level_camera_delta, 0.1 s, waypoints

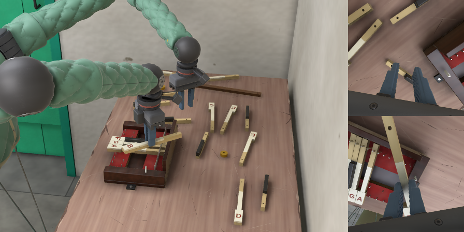R -66 879 1270, 0 100 0, 47 0 -88, 11. L 48 915 1543, 0 100 0, -87 0 -50, 25. Base. Camera 1024, 0 53 85, 100 -1 0

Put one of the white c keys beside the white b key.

R470500540501536501496 L550520540501535500500 B500500500
